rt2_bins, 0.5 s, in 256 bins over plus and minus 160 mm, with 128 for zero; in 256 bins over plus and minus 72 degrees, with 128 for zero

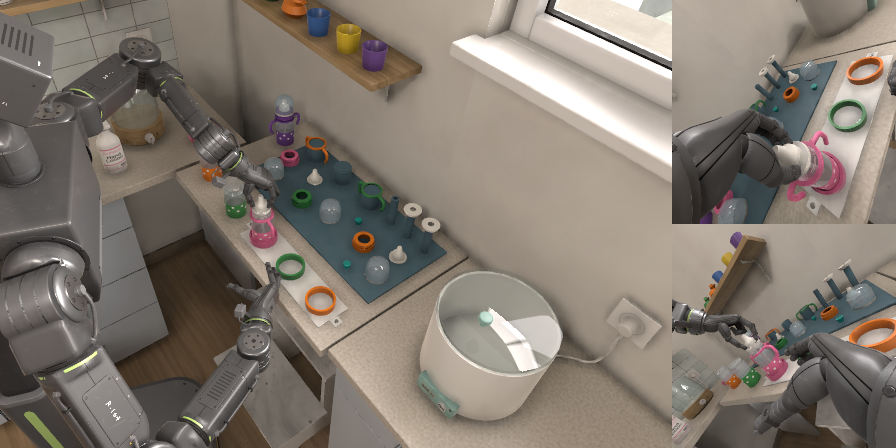R 392 9 91, -34 93 -14, 94 34 0, 81, tips 13 -10 103, 18 89 104, 3 90 105, -11 90 102, -24 88 86. L 458 194 137, -1 0 -100, -99 17 1, 25, tips 13 -19 104, 20 -57 105, 6 -58 105, -8 -35 47, -18 -35 43. Base. Camera 315 -732 1028, 24 65 -72, 95 -30 5

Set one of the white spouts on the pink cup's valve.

0 179 152 120 128 127 127 0 128 129 128 128 127 128 128 126 128 128 126 128 128 127 129 128 128 128 128 128 127 165 127 140 130 129 122 130 128 122 130 128 128 128 128 128 128 128 128 128
